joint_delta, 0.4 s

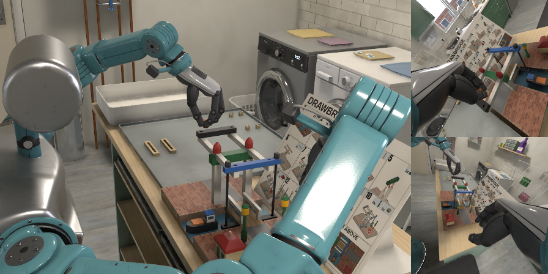R joints 122 55 -66 77 122 -97 -1, 507 -275 292, -27 27 -93, 71 71 0, 32, tips 15 23 124, 21 70 125, 4 70 125. L joints 133 54 -88 106 97 -75 25, 538 202 225, 3 1 -100, -86 50 -2, 1, tips 16 -39 124, 22 -52 124, 4 -58 126. Torso joints 181. Base. Camera 97 -853 673, 36 85 -39, 92 -38 1

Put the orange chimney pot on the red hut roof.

R499500499499500501499499t500500500i500499500m500500500 L536372506534484492671499t500485494i499507497m501509495 B500500500
